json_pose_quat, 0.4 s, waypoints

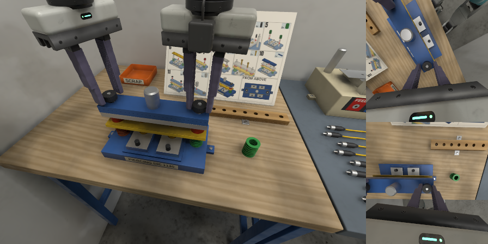R 412 -56 160, 0 0 -100, -36 -93 0, 31. L 463 149 161, 0 0 -100, -83 56 0, 42. Base. Head -3 45. Camera 152 -5 366, 71 -4 -70, -6 -100 0
{"right": {"position": [0.412, -0.056, 0.160], "rotation": [0.002, 0.983, -0.185, 0.000], "gripper": 0.031}, "left": {"position": [0.463, 0.149, 0.161], "rotation": [0.000, 0.466, -0.885, 0.001], "gripper": 0.042}, "base": [0.000, 0.000, 0.000], "head": [-0.059, 0.780]}

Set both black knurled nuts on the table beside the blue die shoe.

{"right": {"position": [0.412, -0.056, 0.161], "rotation": [0.001, 0.980, -0.200, 0.000], "gripper": 0.020}, "left": {"rotation": [0.000, 0.453, -0.891, 0.001], "gripper": 0.020}}
